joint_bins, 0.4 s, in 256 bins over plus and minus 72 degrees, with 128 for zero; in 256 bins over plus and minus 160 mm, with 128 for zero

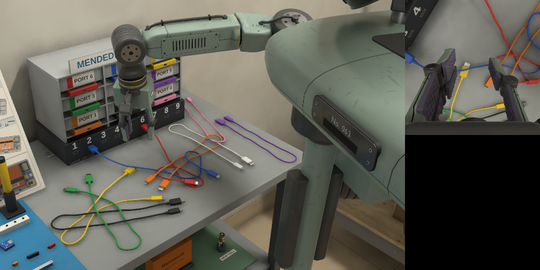R joints 17 111 -88 103 102 -92 114, 654 273 99, 15 -9 -98, -48 -88 0, 46. Torso joints 618. Base. Camera -392 490 737, 80 -29 -52, -33 -94 2

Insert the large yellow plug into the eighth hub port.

114 127 121 125 130 128 168 98 128 128 128 128
